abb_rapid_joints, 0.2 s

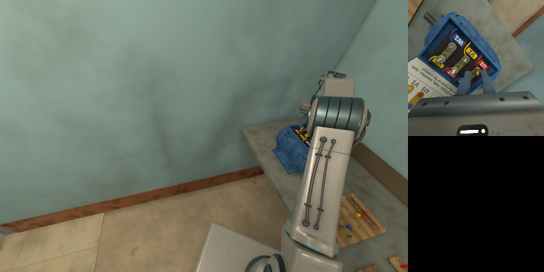R joints -5 49 -20 60 15 74 169, 709 -54 227, 0 0 -100, 4 100 0, 23. Torso joints 545. Base. Camera -2 181 749, 64 26 -73, 38 -92 0
MoveAbsJ [-4.8,48.5,-19.6,59.8,14.9,73.8,169.4], vmax, fine, tool0;
g_MoveTo 22.5;
Set_torso [544.9];
Set_base [0.0,0.0,0.0];

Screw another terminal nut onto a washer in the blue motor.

MoveAbsJ [-3.6,42.8,-19.1,66.3,13.2,72.7,161.0], vmax, fine, tool0;
